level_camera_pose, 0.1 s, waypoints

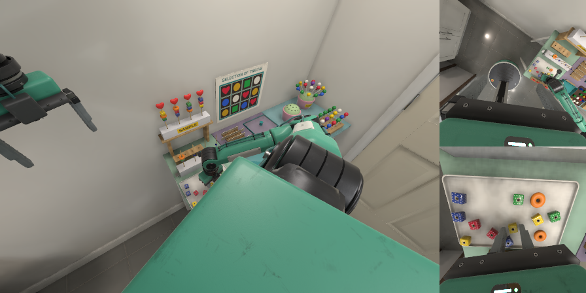R -39 741 405, -1 100 0, 71 0 71, 29. L -323 248 230, 0 100 0, 59 0 80, 110. Camera 774, 0 75 66, 100 0 0
R490685351499600500571500571029 L419562307500600500559500580110

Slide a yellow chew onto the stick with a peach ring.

R490688351499600500571500571029
